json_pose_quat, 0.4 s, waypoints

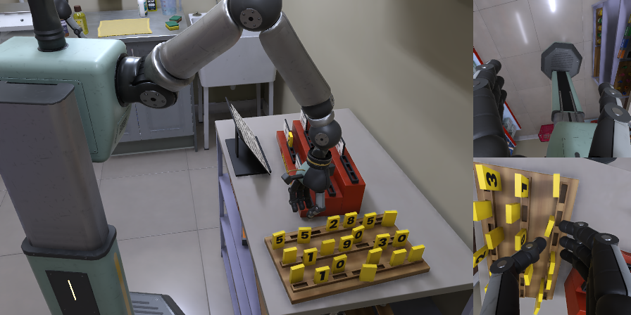R -10 -630 141, -6 10 -99, 84 55 0, 17, tips 0 -17 145, 23 18 147, 0 18 147, -23 18 147. L 381 150 433, 0 0 -100, 0 -100 0, 126, tips 0 76 145, 23 -74 147, 0 -74 147, -23 -74 147. Base. Camera -849 -524 890, 82 8 -57, 9 -100 0
{"right": {"position": [-0.010, -0.630, 0.141], "rotation": [0.050, -0.475, -0.878, -0.029], "gripper": 0.017, "thumb": [0.000, -0.017, 0.145], "index": [0.023, 0.018, 0.147], "middle": [0.000, 0.018, 0.147], "ring": [-0.023, 0.018, 0.147]}, "left": {"position": [0.381, 0.150, 0.433], "rotation": [0.000, 1.000, 0.000, -0.002], "gripper": 0.126, "thumb": [0.000, 0.076, 0.145], "index": [0.023, -0.074, 0.147], "middle": [0.000, -0.074, 0.147], "ring": [-0.023, -0.074, 0.147]}, "base": [0.000, 0.000, 0.000]}

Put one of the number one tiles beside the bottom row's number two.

{"right": {"position": [-0.097, -0.589, 0.103], "rotation": [0.058, -0.565, -0.822, -0.039]}, "left": {"rotation": [0.000, 1.000, 0.001, -0.001]}}
